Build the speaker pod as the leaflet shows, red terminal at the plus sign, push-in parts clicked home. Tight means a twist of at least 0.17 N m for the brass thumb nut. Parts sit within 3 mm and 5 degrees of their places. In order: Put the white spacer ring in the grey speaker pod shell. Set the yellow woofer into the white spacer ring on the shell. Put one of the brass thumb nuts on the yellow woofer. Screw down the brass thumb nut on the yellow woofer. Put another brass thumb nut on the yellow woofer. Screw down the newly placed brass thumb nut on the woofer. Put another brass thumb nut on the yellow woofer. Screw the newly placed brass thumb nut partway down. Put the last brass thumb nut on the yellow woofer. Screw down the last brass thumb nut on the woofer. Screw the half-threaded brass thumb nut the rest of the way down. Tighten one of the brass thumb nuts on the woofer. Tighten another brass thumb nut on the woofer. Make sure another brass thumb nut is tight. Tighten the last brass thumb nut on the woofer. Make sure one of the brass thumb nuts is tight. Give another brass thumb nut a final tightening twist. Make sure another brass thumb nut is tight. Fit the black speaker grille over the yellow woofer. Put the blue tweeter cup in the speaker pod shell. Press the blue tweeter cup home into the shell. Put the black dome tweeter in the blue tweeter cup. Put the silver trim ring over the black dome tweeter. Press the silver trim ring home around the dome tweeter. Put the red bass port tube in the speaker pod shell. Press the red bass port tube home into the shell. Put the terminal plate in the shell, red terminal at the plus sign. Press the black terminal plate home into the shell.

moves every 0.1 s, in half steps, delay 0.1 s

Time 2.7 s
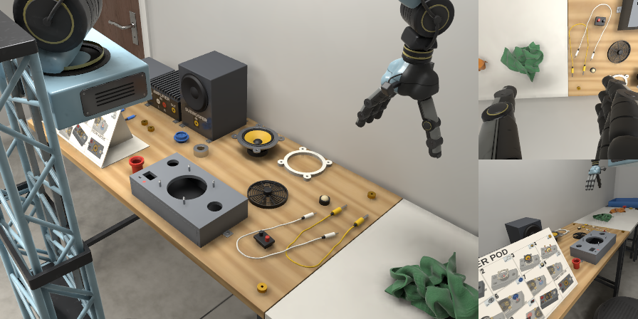C536 R591658499501600500439501579152t500408676i530590678m500590678r470590678e509506491

hold
B495500500
B482500500
B465500500
B452500501
B446500501
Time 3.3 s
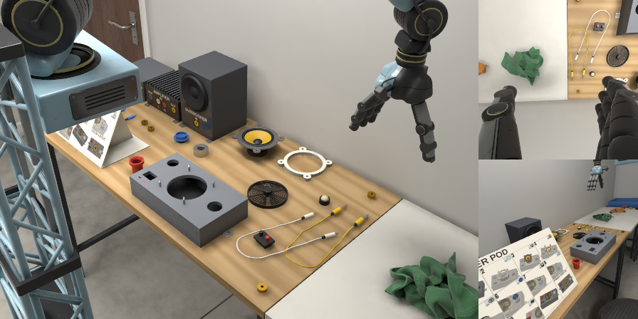C536 R582658492501600500439501579152t500408676i530590678m500590678r470590678e500506484

B449500501
B459500501
B475500500
hold
hold
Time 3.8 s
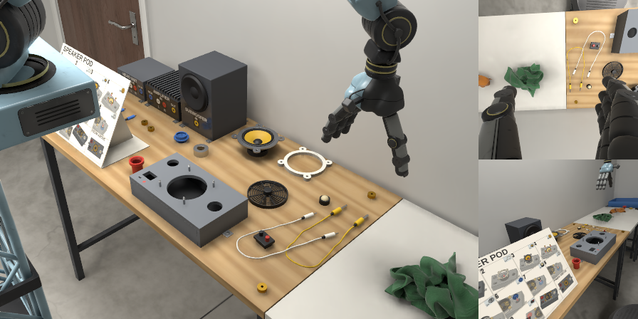C536 R568657481501600500439501579152t500408676i530590678m500590678r470590678e487505473

hold
hold
hold
hold
hold
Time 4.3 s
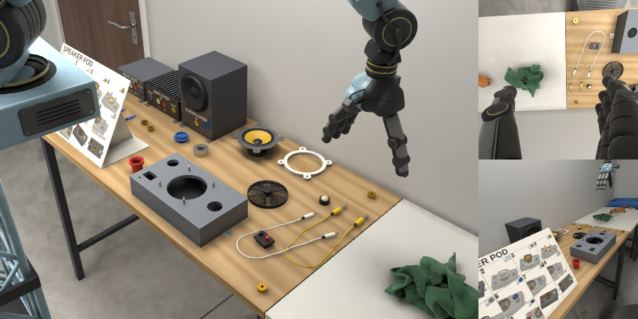C536 R568658481501600500439501579152t500408676i530590678m500590678r470590678e487506473

hold
hold
R498504508t500501500i500499500m500499500r500499500
R498512521t500505500i500495500m500495500r500495500
R496526543500498500500t500508500i500492500m500492500r500492500
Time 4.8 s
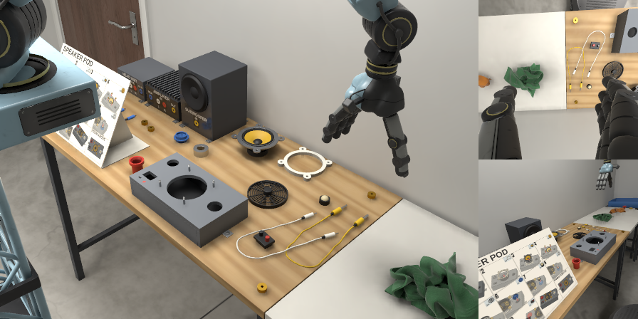C536 R568659483501600500439500579152t500409676i530588678m500588678r470588678e487506474

R496536558t500510500i500490500m500490500r500490500
R495544573500498500500t500510499i500490499m500490499r500490499
R497546579500498500500t500509499i500490499m500490499r500490499
R493550581500496500500t500507500i500490500m500490500r500490500
R494548580t500506500i500490500m500490500r500490500
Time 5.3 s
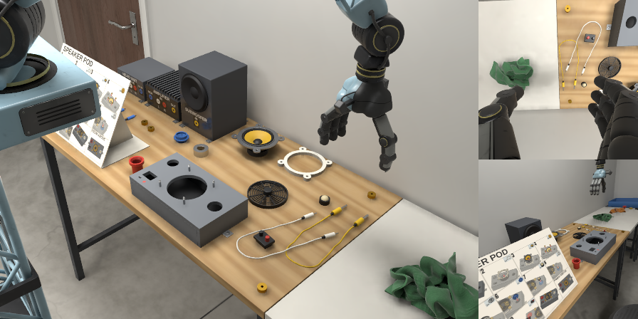C536 R567669501500600500437500578125t500423676i530572678m500572678r470572678e492513484

R494550580t500506500i500489500m500489500r500489500
R494550580500498500500t500507500i500488500m500488500r500488500
R494552580t500508499i500488500m500488500r500488500
R494550580501496498500t500509499i500488500m500488500r500488500
R494550580t500509500i500489500m500489500r500489500
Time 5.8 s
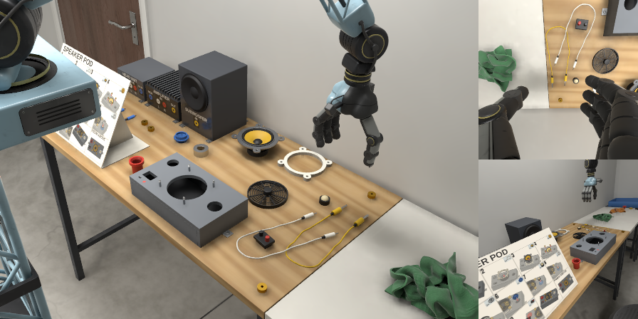C536 R566682520500600500436500577098t500433676i530555678m500555678r470555678e496522497

R494552580t500509500i500489500m500489500r500489500
R495552578500498500500t500510500i500488500m500488500r500488500e509546558
R495552578t500511500i500488500m500488500r500488500e509550558
R495552578500496500500t500511500i500488500m500488500r500488500e506550555
R495552578t500510500i500490500m500490500r500490500e505550554
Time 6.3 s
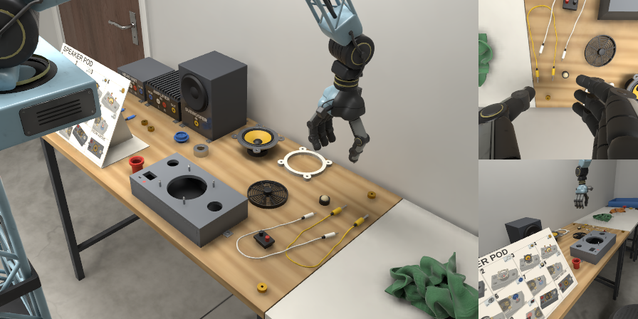C536 R564695540500600500434500575067t500447676i530538678m500538678r470538678e499534511

R494556575t500511500i500495500m500495500r500495500e505554552
R494556575501498498500t500512500i500496500m500496500r500496500e504556551
R494558575t500512500e502558550
R495556573501496498500t500508500i500499500m500499500r500499500e500560549
R495558573t500510498i500494499m500494499r500494499e499564547
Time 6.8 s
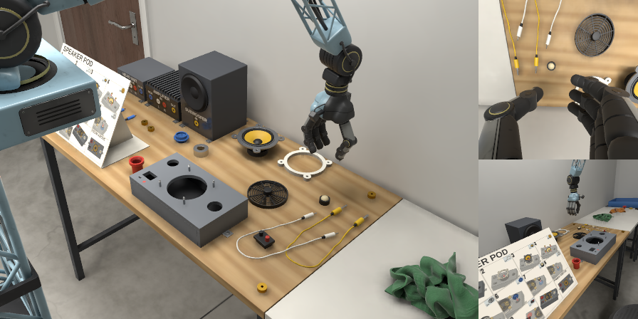C536 R563709559500600500432501574046t500462676i530531678m500531678r470531678e500549524

R494560571502498501500t500501500i500499500m500499500r500499500e497568546
R495562569502498501500t500503500e496570545
R496564567i500502500m500502500r500502500e496576543
R496566558501498498500t500502500
R496564547i500501500m500501500r500501500
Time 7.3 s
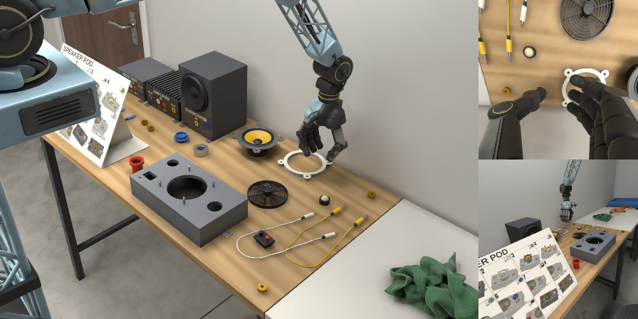C536 R561725576499600500431500573040t500466676i530530678m500530678r470530678e499568535

R499550529501498498500
R497534514
R500516504
hold
hold
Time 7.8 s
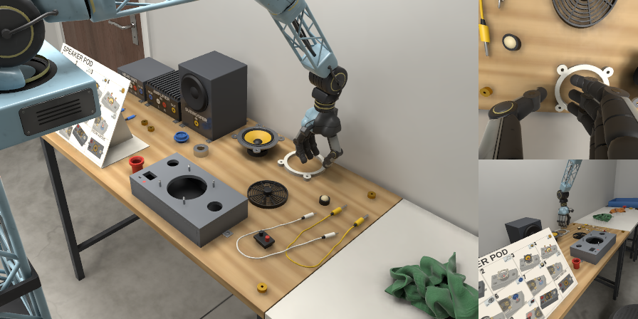C536 R561733580500600500430500572040t500467676i530530678m500530678r470530678e498576538

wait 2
R504512504
R509528513
R511544519
R512548517500502500500
R508544511
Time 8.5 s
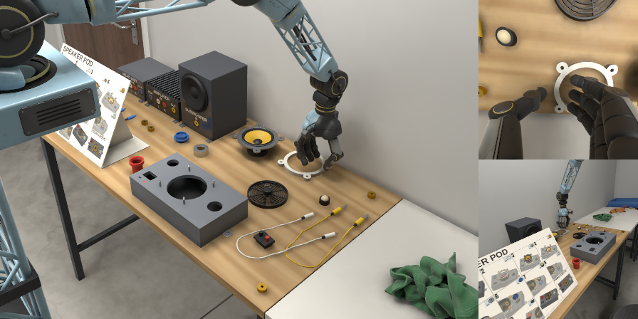C536 R563739583500600500430500572040t500467676i530530678m500530678r470530678e498586539

R504534504t500501500i500499500m500499500r500499500
R501520503t500505500i500496500m500496500r500496500
R500510500
Ri500496500m500496500r500496500
Rt500504500i500496500m500496500r500496500
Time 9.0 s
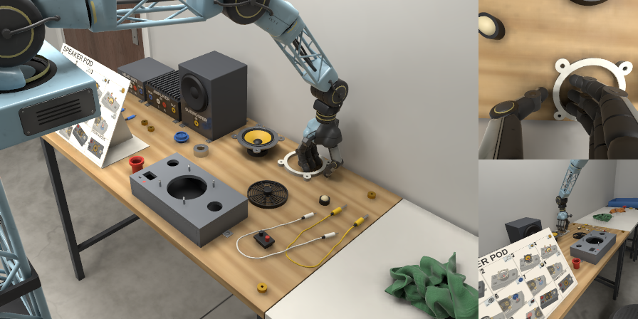C536 R564745584500600500431500573034t500470676i530527678m500527678r470527678e498592539

Rt500504500i500496500m500496500r500496500
Rt500504500i500496500m500496500r500496500
Rt500505500i500496500m500496500r500496500
Ri500496500m500496500r500496500
Rt500505500i500496500m500496500r500496500
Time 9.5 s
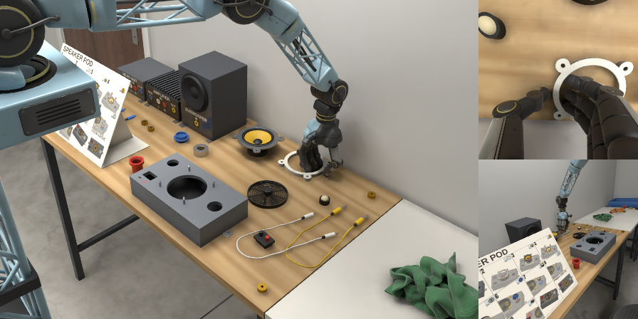C536 R564745584501600500431500573025t500473676i530521678m500521678r470522678e497591539

Rt500505500i500496500m500496500r500496500
Rt500505500i500496500m500496500r500496500
R497504501t500501500i500495500m500496500r500495500
Ri500501500m500496500r500501500
Rm500496501r500501500
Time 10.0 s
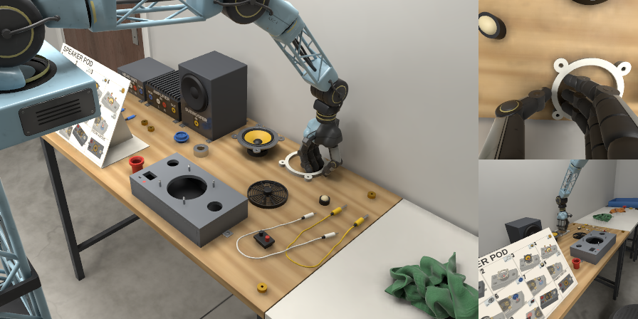C536 R564744584501600500431501573017t500475676i530517678m500516678r470518678e497591539

Rm500496501
R497498501m500495500
R497484501m500494500
R500470500t500507498i500496499m500497498r500496499
R500462500t500514495i500492497m500494497r500492497
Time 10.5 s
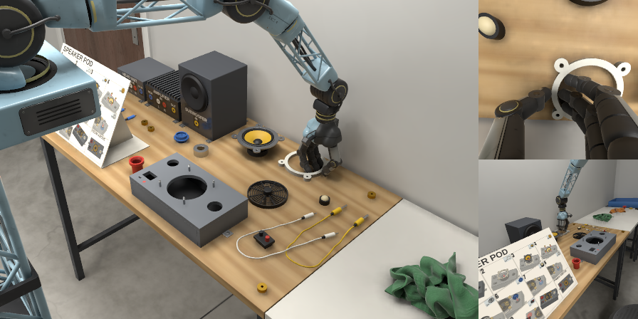C536 R564743584500600500431500572010t500475676i530519678m500509678r470519678e498588539

R498472499t500520492i500489496m500492495r500488496
R500484500t500498501i500501501m500501501r500500501
Rt500496503i500501502m500501502r500501502
Rt500498504i500500503r500500503
R500500500t500501502i500497501r500497501
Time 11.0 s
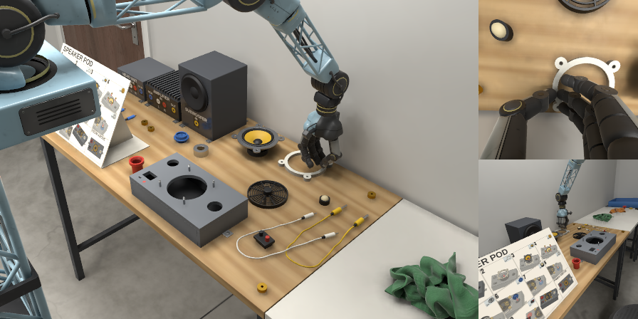C536 R564738584500600500431500572001t500483675i530514678m500507678r470513678e498584539

Rt500503501i500495500r500495500
Rt500499500i500502500m500508500r500503500
R500504500t500496500i500507500m500511500r500508500
R500510500t500492500i500511500m500514500r500512500
R501514498500502500500t500490500i500512500m500513500r500512500
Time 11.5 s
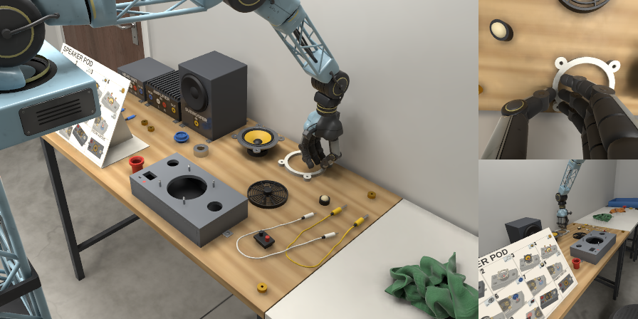C536 R564738584500600500431500572009t500482676i530515678m500514678r470515678e498585539

R501516498t500488500i500512500m500512500r500512500
R501518498t500488500i500511500m500511500r500511500
R501522498m500508500
R508520493
R515518483
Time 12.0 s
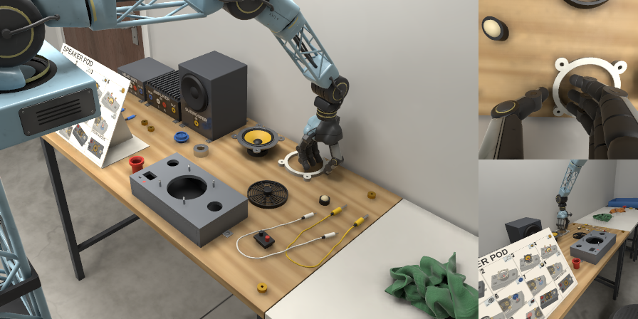C536 R564743584500600500432500573039t500467676i530530678m500530678r470530678e498591538

R521508475
R524500474
R517492479
R510482489
R501474498
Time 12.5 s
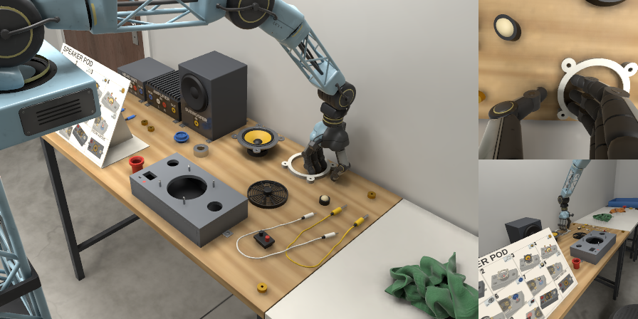C536 R569744579500600500432500573042t500466676i530531678m500531678r470531678e500591534

R496474504t500498500i500502500m500501500r500501500
R491484509t500495500i500505500m500505500r500505500
R490492511t500492500i500508500m500508500r500508500
R490498511t500489500i500510500m500511500r500511500
R493498510t500488500i500511500m500511500r500512500
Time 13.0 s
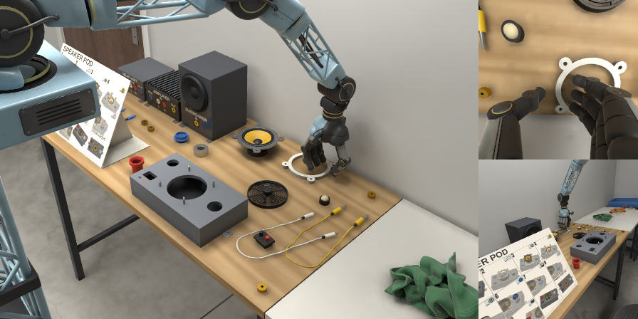C536 R567740580500600500432500573052t500461676i530537678m500537678r470537678e499587536

R491500509t500488500i500512500m500512500r500512500
R490498511t500488500i500512500m500512500r500512500
R490498511t500487500i500512500m500512500r500512500
R490500511t500487500i500512500m500512500r500512500
R491500509t500487500i500512500m500512500r500511500
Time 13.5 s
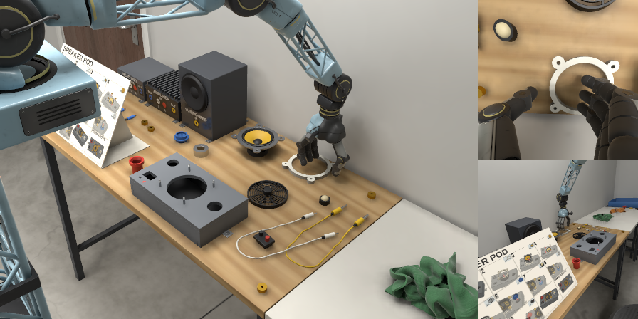C536 R565739583500600500432500573087t500444676i530554678m500555678r470555679e498586537

R490500511t500487500i500512500m500512500r500511500
R491500509t500488500i500512500m500511500r500511500
R488500510t500488500i500512500m500511500r500512500
R491500509t500487500i500511500m500511500r500512500
R490500511t500486499i500511499m500512499r500512499
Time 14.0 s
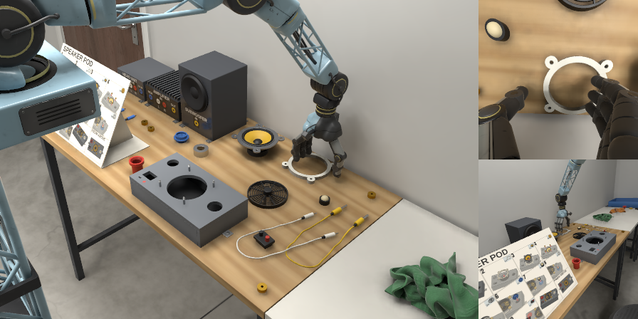C536 R563739585500600500432500573122t500427676i530573679m500572678r470572679e497585539

R490500511t500487499i500511499m500512499r500511499
R490500511t500488500i500511500m500511500r500511500
R491498509t500493501i500509500m500509500r500509500
R491500509t500495500
R491498509
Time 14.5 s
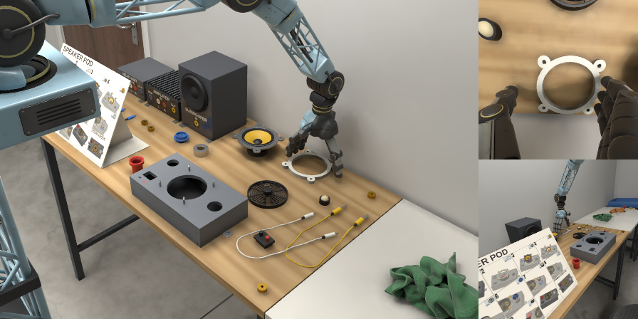C536 R560739588500600500432500573152t500410676i530589678m500590678r470590678e496585541

R490500511
R491498509
R492500507
R496500504
hold
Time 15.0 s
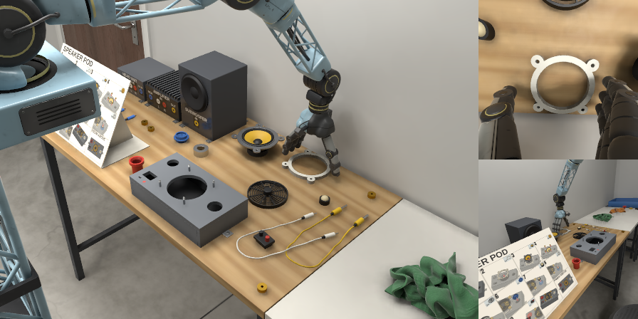C536 R558739590500600500432500573152t500408676i530590678m500591678r470590678e495584542

hold
hold
R493508505500504500500
R488518510
R489526508500504500500
R496528503t500502500i500498500m500498500r500498500
